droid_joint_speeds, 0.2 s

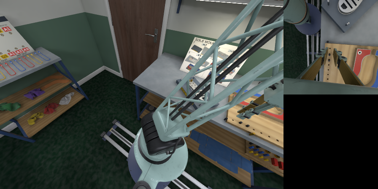R joints 132 17 129 3 33 -130, -318 -401 98, 2 -1 -100, -6 -100 1, 24. Torso joints 21. Base. Camera 23 147 595, 36 -52 -77, -83 -56 0

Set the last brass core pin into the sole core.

[0.39, 0.10, -0.14, -0.01, 0.05, 0.16, 0.86, 0.000, 0.000, 0.000, 0.00]
